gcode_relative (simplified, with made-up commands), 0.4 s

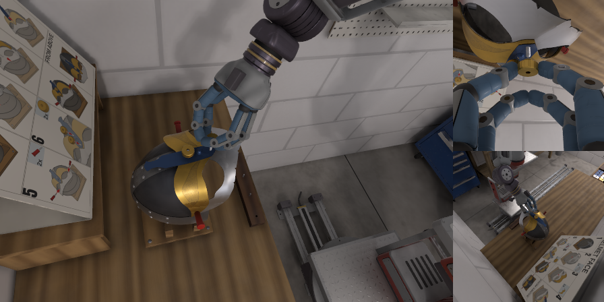R 719 -360 301, 53 31 -79, -50 87 0, 19, tips 18 -17 146, 18 17 146, -18 5 142, -18 -6 142. Base. Camera 821 -94 702, -26 -48 -83, -95 26 15

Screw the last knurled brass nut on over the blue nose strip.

G91 G1 X-0.4 Y-0.1 Z-7.0 A0.0 B0.0 C0.0 S3.7
